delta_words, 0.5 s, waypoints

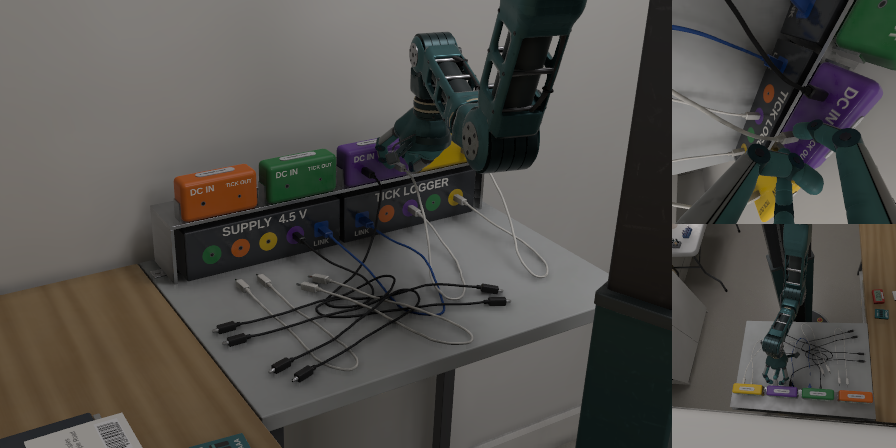R 121 601 1521, -25 78 57, -31 -62 72, 34, tips 0 29 106, 18 10 150, -22 13 152. Base. Camera 1563, 0 43 90, 100 0 0

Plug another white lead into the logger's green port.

R right 0 close 1t500500499i501501503m503498501 B500500500
